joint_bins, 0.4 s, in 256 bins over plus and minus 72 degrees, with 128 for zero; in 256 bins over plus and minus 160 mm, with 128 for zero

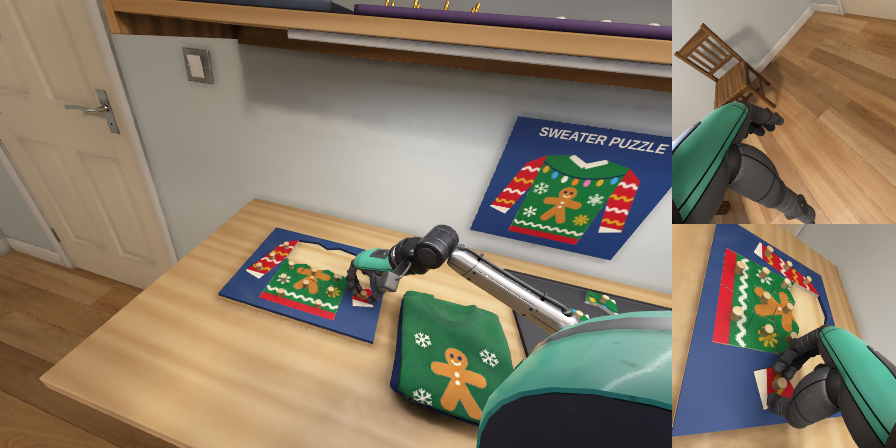R joints -16 56 20 122 57 -61 3, 437 -368 35, 3 -1 -100, 97 23 3, 23, tips 15 27 124, 24 64 125, 7 64 125, -9 40 64, -22 39 58. L joints -16 36 65 132 54 -99 8, 300 520 166, 1 -1 -100, -91 -41 0, 96, tips 15 12 123, 21 -106 124, 4 -106 125, -13 -107 122, -28 -104 102. Torso joints 225. Base. Head -34 27. Camera 141 -51 495, 66 -50 -56, -55 -83 8

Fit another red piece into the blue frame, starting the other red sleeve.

129 130 133 131 132 122 130 72 128 129 129 128 128 128 128 128 128 128 128 129 128 128 129 128 128 128 128 128 128 128 255 128 128 128 128 128 128 128 128 128 128 128 128 128 128 128 128 128 128 128 128 128
